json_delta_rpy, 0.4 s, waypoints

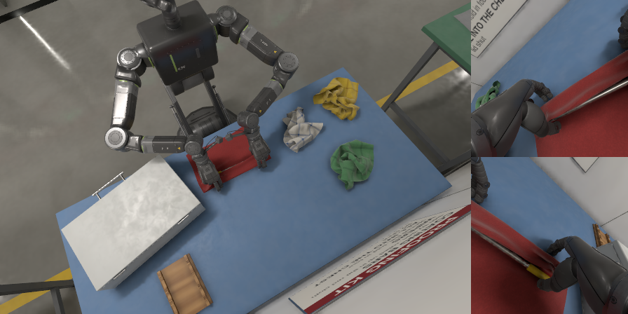R 549 -132 866, 0 0 -100, 100 1 0, 65, tips 15 11 126, 23 90 127, 6 92 125, -10 41 58, -21 41 53. L 557 81 867, 0 0 -100, -100 -1 0, 54, tips 15 -13 124, 24 -82 126, 6 -82 126, -10 -40 66, -21 -39 60. Base. Camera 951 -155 2019, -36 12 -92, 46 88 -6

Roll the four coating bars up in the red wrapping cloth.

{"right": {"position": {"x": 4.5, "y": -0.1, "z": 0.0}, "rotation": {"roll": -0.1, "pitch": -0.6, "yaw": 0.0}, "grip": 0.53, "thumb": {"thumb_x": -0.1, "thumb_y": 2.5, "thumb_z": -2.0}, "index": {"index_x": 0.5, "index_y": -6.6, "index_z": -1.2}, "middle": {"middle_x": 0.0, "middle_y": -7.9, "middle_z": -0.9}, "ring": {"ring_x": -0.4, "ring_y": 0.5, "ring_z": 3.0}, "little": {"little_x": 0.3, "little_y": 0.1, "little_z": 2.3}}, "left": {"position": {"x": 0.3, "y": 0.3, "z": -0.5}, "grip": 0.55, "thumb": {"thumb_x": -0.1, "thumb_y": -0.1, "thumb_z": 0.0}, "index": {"index_x": 0.0, "index_y": 0.8, "index_z": 0.0}, "middle": {"middle_x": 0.0, "middle_y": 1.1, "middle_z": 0.0}, "ring": {"ring_x": -0.2, "ring_y": -0.1, "ring_z": -0.7}, "little": {"little_x": -0.4, "little_y": -0.1, "little_z": 0.1}}, "base": {"forward": -0.2, "left": 0.0, "turn_left": 0.0}}
